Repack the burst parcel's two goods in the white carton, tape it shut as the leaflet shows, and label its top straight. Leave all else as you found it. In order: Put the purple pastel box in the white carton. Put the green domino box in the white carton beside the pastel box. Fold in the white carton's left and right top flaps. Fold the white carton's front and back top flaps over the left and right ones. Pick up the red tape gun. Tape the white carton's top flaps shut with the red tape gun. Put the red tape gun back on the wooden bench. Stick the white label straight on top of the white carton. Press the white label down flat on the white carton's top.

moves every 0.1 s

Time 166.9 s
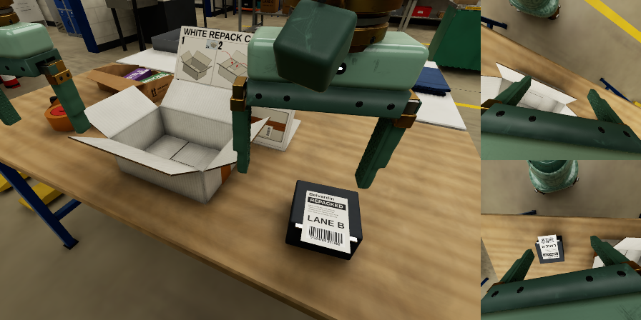C540 R515543293500600500402500518110e584496271 L429547323500600500402500519110e379514275 E511540

R500499499 L500499499
B500501499
B500504497
B499508495
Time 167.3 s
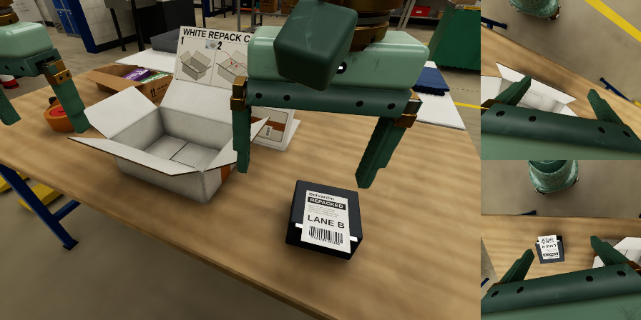C540 R515543293500600500402500518110e584496271 L429547323500600500402500519110e379514275 E511540

R499500500 L499500500 B499511492
B498515489
B498519486
B498523483
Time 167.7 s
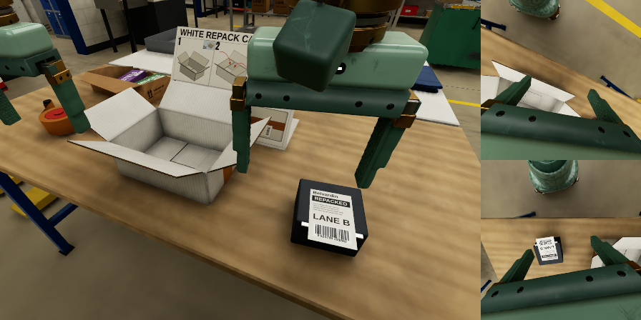C540 R515543293500600500402500518110e584496271 L429547323500600500402500519110e379514275 E511540

B498526481
B498529478
B497533476
B497536474
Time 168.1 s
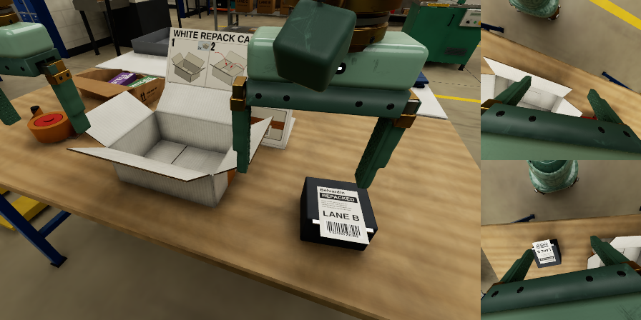C540 R515543293500600500402500518110e585496272 L429547323500600500402500519110e380514274 E511540

B497539472
B497542469
B497544467
B496547466
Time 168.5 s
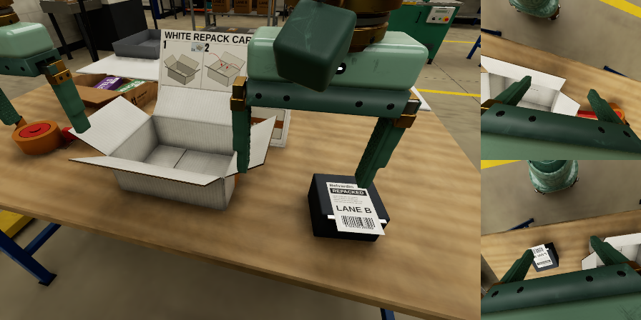C540 R515543293500600500402500518110e585496272 L429547323500600500402500519110e381514274 E511540

B496550464
B496552462
B497553461
B496555460
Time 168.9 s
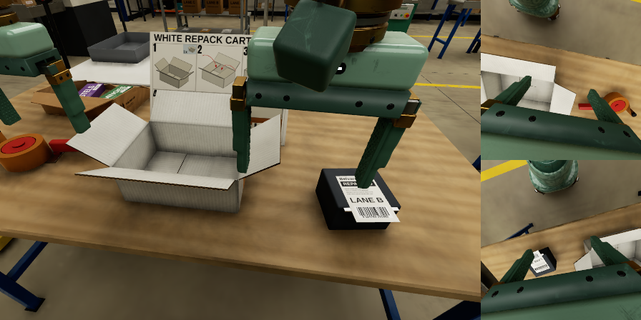C540 R515543293500600500402500518110e586496272 L429547323500600500402500519110e381514274 E511540

B496556459
B496558458
B496559457
B496559457
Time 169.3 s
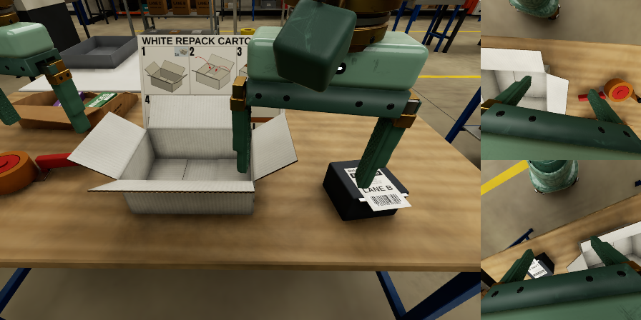C540 R515543293500600500402500518110e586496272 L429547323500600500402500519110e381514273 E511540

B496559456
B496560456
B496561456
B496560456
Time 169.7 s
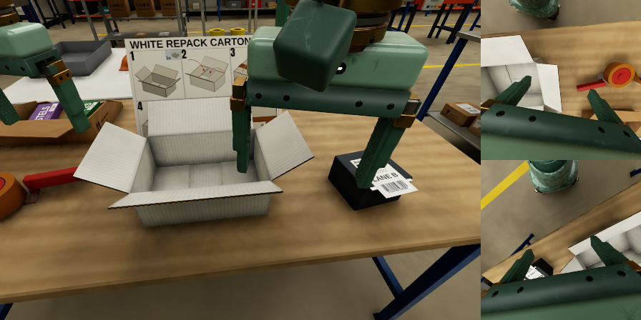C540 R515543293500600500402500518110e586496272 L429547323500600500402500519110e382514273 E511540

B496559457
B497558458
B497557458
B496556459
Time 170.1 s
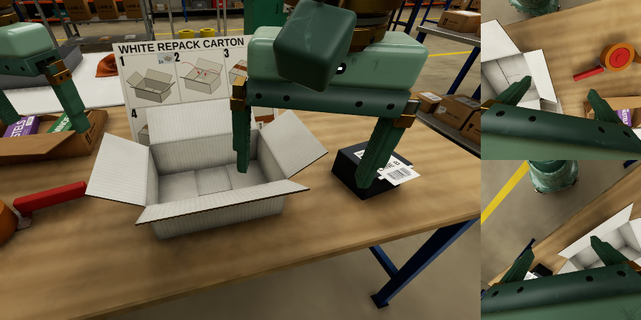C540 R515543293500600500402500518110e586496272 L429547323500600500402500519110e381514273 E511540

B496555460
B496553461
B496552462
B497549464
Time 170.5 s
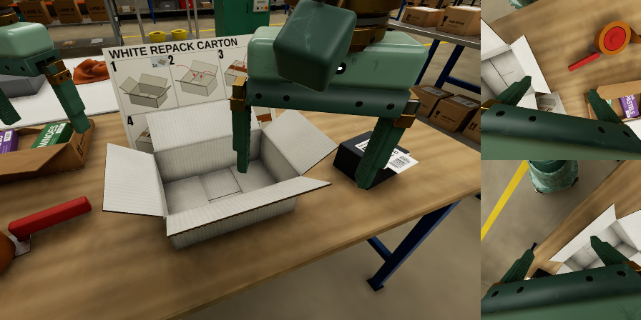C540 R515543293500600500402500518110e586496272 L429547323500600500402500519110e381514274 E511540

B497546466
B497544468
B496542470
B497539472
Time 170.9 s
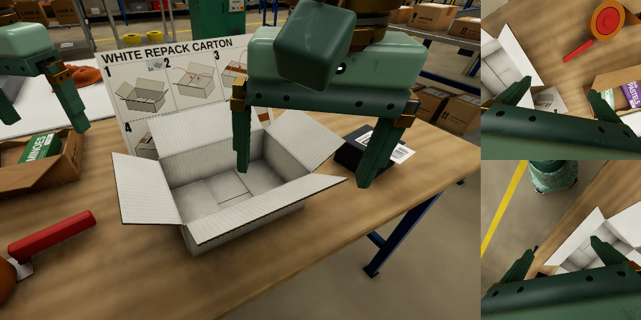C540 R515543293500600500402500518110e585496272 L429547323500600500402500519110e381514274 E511540

B497535474
B497532476
B497529479
B498526481
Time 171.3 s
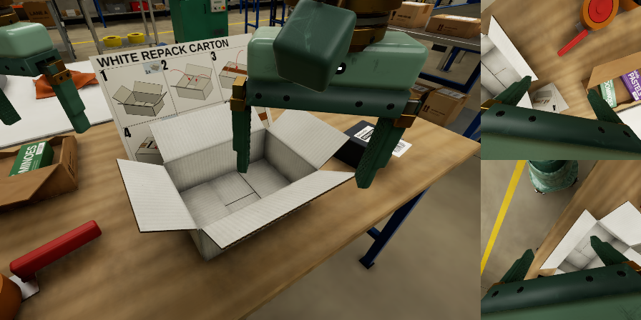C540 R515543293500600500402500518110e585496271 L429547323500600500402500519110e380514275 E511540

B498522484
B498519486
B499515489
B499511492
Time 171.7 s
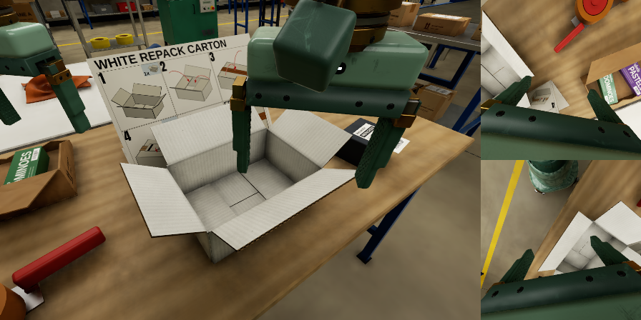C540 R515543293500600500402500518110e585496271 L429547323500600500402500519110e380514275 E511540

B499507495
hold
hold
hold
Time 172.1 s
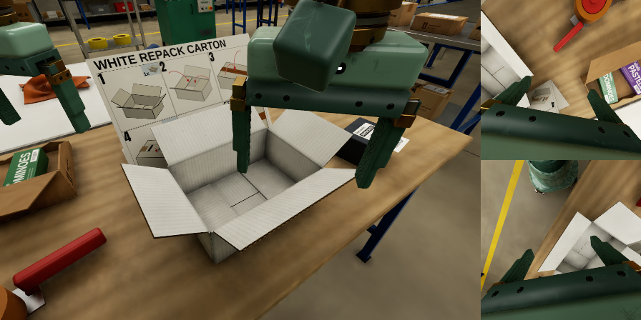C540 R515543293500600500402500518110e584496271 L429547323500600500402500519110e379514275 E511540

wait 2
E504500
E524501
E554502
E581502
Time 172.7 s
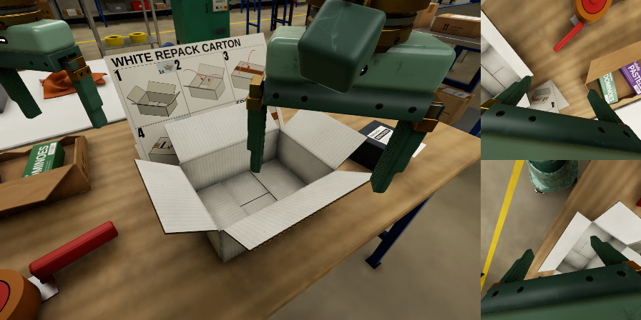C541 R521543292500600500404500527110e587496263 L438547329500600500404500527110e384514286 E516540

E593502
E583502
E554502
hold
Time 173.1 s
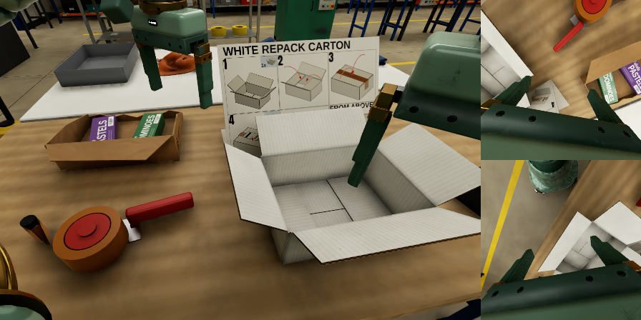C541 R542543281500600500419500558110e594496231 L477546344500600500419500559110e411514323 E536541

hold
hold
hold
hold
hold
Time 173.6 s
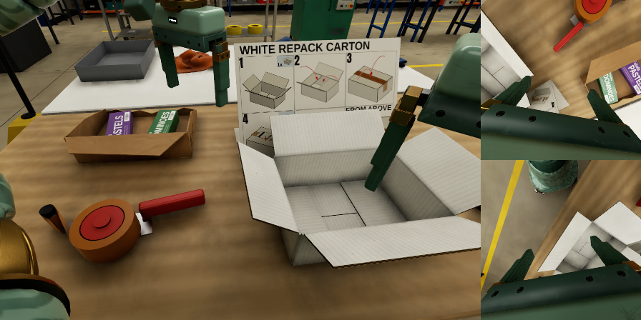C541 R543542279500600500421500561110e594496228 L481546345500600500421500562110e415514326 E538541

L480508513500492500497
L460516528500484500495
L451519534500482500500
L452519533500482500497
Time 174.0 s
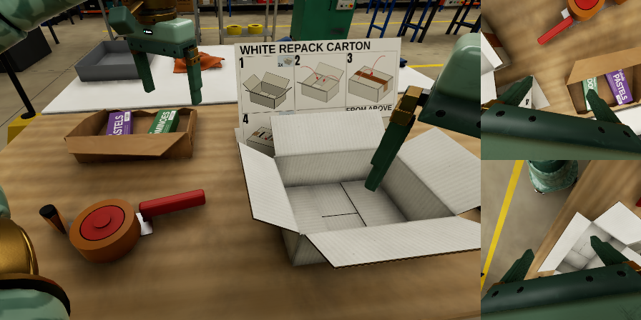C541 R543542279500600500421500561110e595496228 L465553357501600499410501543102e407521323 E538541

L453518532500481501500
L453518532501481501500
L453518532501482501500
L453518531500482501494
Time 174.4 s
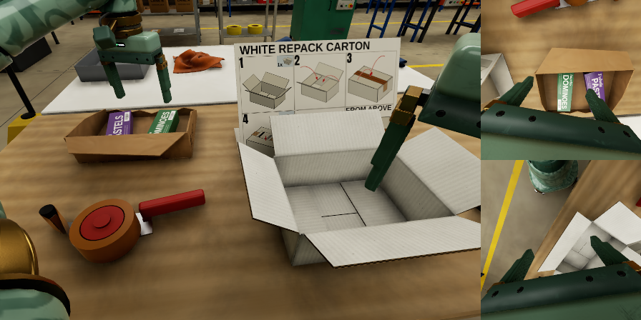C541 R543542279500600500421500561110e595496228 L445561371501600499401501517096e400529320 E538541

L453519532501481501500
L451520534501481501497
L450519534501482501500
L451519534501482501497
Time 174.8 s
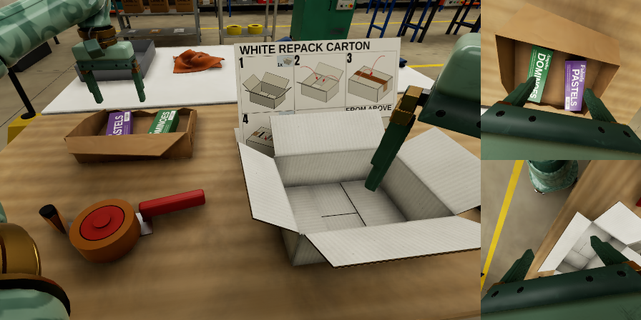C541 R543542279500600500421500561110e594496228 L424570386501600499401501489090e399533320 E538541

L452518533501481501500
L456516531501482501500
L472510519501489501500
hold
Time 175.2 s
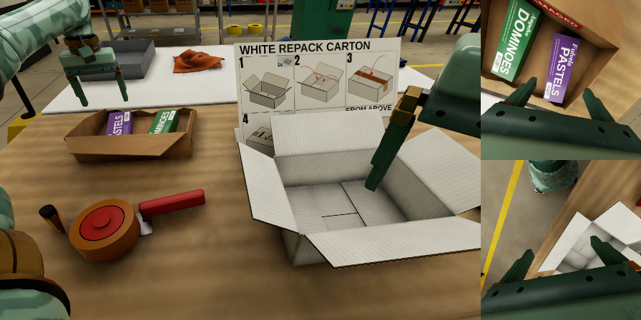C541 R543542279500600500421500561110e594496228 L410576396501600499405500469090e405532325 E538541

L499499501502500501500
hold
hold
L501515502
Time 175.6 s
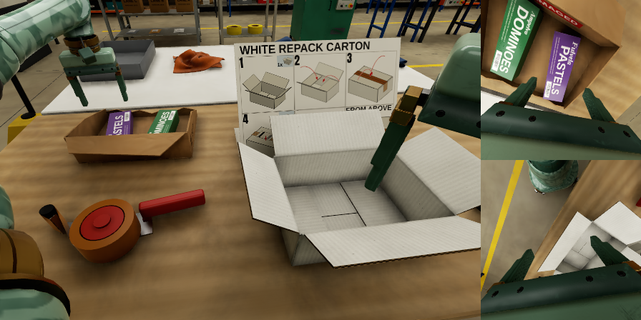C541 R543542279500600500421500561110e594496228 L410576397500600500405500469090e405532325 E538541

L502531503500500500497
L501537502e499507501
L501534502
L501528501
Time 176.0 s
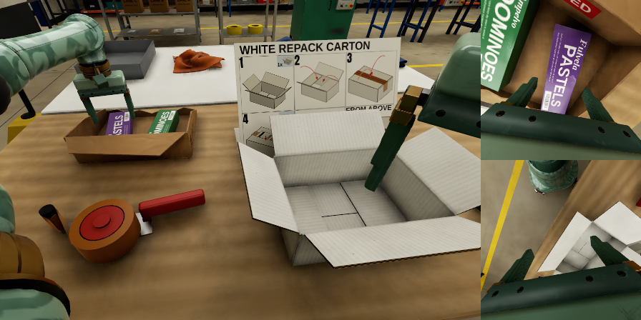C541 R543542279500600500421500561110e594496228 L410592398500600500405500469087e405535325 E538541

L500524500
L500522500
L500520500500501500500
L500512499
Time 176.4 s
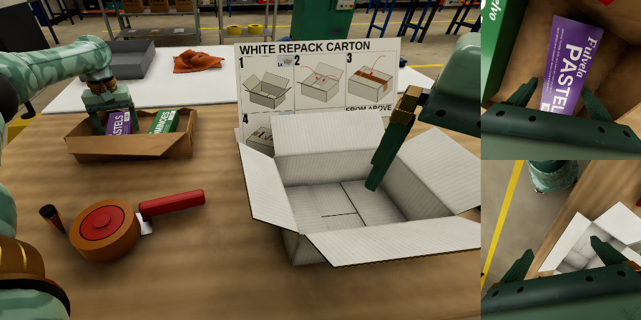C541 R543542279500600500421500561110e594496228 L411601398500600499405500470087e406538326 E538541

hold
hold
L500498500501500500494
L500499500
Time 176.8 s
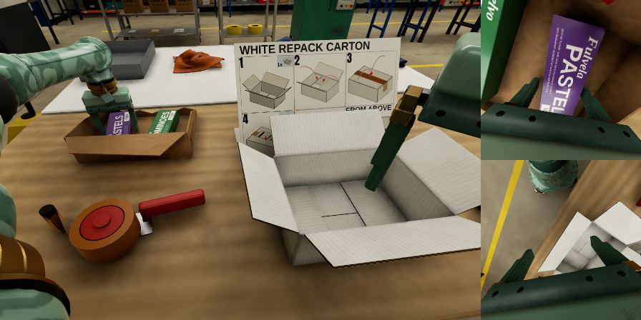C541 R543542279500600500421500561110e594496228 L411602398500600500405500470081e406538326 E538541

L499499499500500500494
L499499499
L500500500500500500494
L500500500
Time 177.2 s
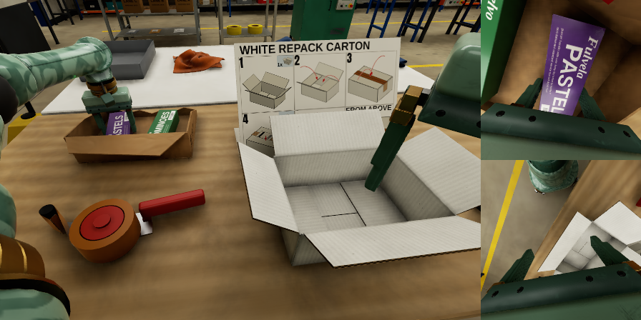C541 R543542279500600500421500561110e594496228 L410602398500600500405500470069e406538326 E538541

L500499499500500500494
hold
L500499500500500500494
hold
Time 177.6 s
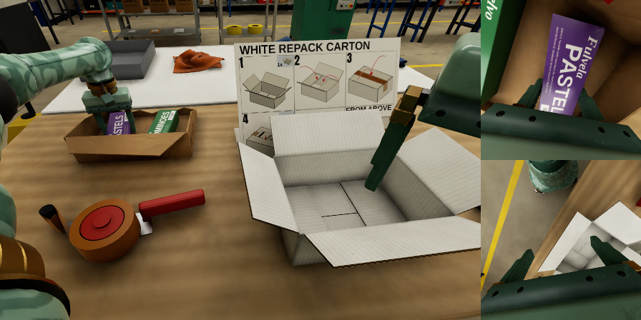C541 R543542279500600500421500561110e594496228 L410602398500600500405500470065e406538326 E538541

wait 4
L500498499
hold
hold
hold
L500485499
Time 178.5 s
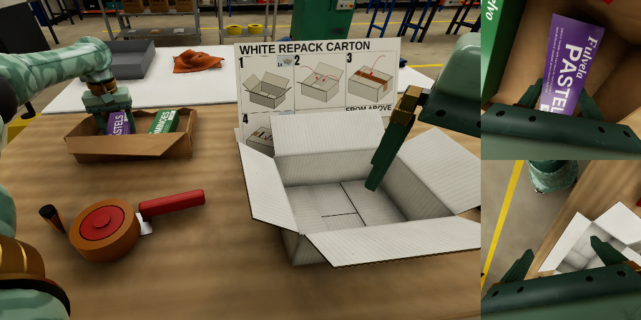C541 R543542279500600500421500561110e594496228 L410601398500600500405500470065e406538326 E538541

L500471499
L500463499
L501458499
L502456499
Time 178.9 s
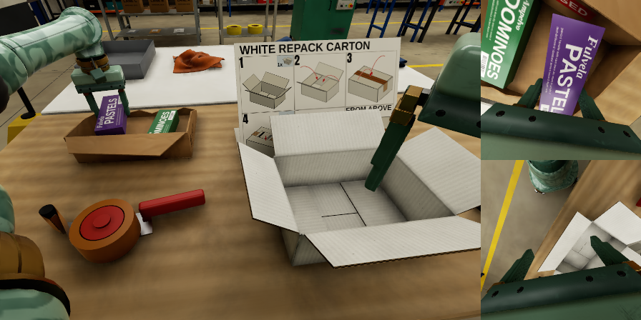C541 R543542279500600500421500561110e594496228 L411585397500600500405500470065e405535325 E538541

L504457497
L513465488500506500500
L524476479500512500500
L533485471499517499500
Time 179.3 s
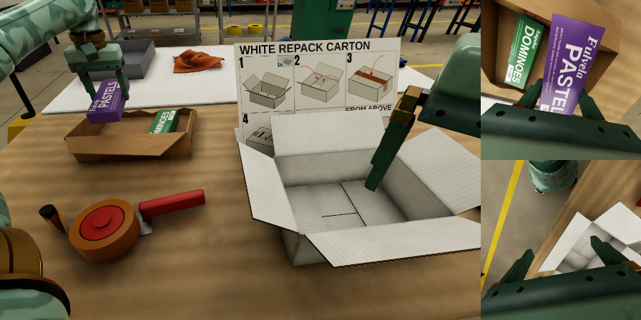C541 R543542279500600500421500561110e594496228 L418572391499600501402500481065e402532323 E538541

L536491469499518499500
L523496479499512500500
L508498491
L502499498
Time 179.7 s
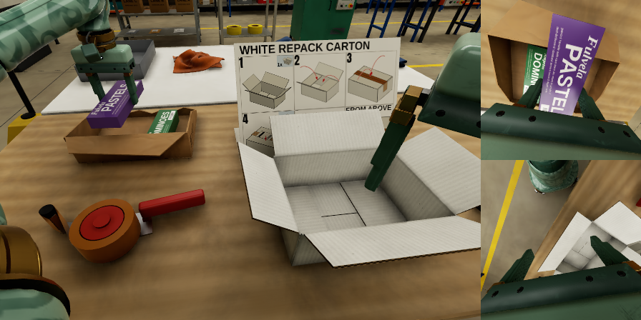C541 R543542279500600500421500561110e594496228 L425570384499600500400499496065e398534320 E538541

hold
hold
L500499499
hold
hold
L500499499
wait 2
R500499499
